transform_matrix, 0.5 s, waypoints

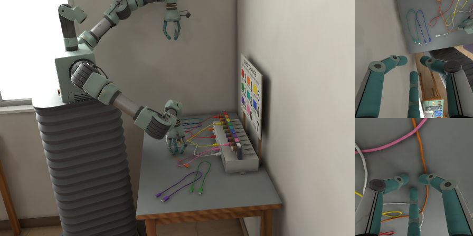R 437 -185 15, 1 0 -100, -77 64 0, 23, tips 0 -20 147, 17 9 146, -17 10 146. L 600 177 528, 0 0 -100, 0 -100 0, 30, tips 0 23 147, 20 -11 147, -20 -11 147. Camera -118 -1737 902, 32 86 -39, 93 -37 -7
right matrix: -0.639 -0.769 0.007 0.437 -0.769 0.639 0.003 -0.185 -0.007 -0.003 -1.000 0.015; gripper: 0.023; thumb: 0.000 -0.020 0.147; index: 0.017 0.009 0.146; middle: -0.017 0.010 0.146
left matrix: 1.000 0.001 -0.002 0.600 0.001 -1.000 0.001 0.177 -0.002 -0.001 -1.000 0.528; gripper: 0.030; thumb: 0.000 0.023 0.147; index: 0.020 -0.011 0.147; middle: -0.020 -0.011 0.147

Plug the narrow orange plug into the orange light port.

right matrix: -0.788 -0.616 0.000 0.376 -0.616 0.788 0.007 -0.145 -0.004 0.005 -1.000 0.012; gripper: 0.024; index: 0.017 0.010 0.147; middle: -0.017 0.010 0.147
left matrix: 1.000 0.001 -0.002 0.600 0.001 -1.000 0.002 0.177 -0.002 -0.002 -1.000 0.528; gripper: 0.031; index: 0.020 -0.012 0.147; middle: -0.020 -0.012 0.147
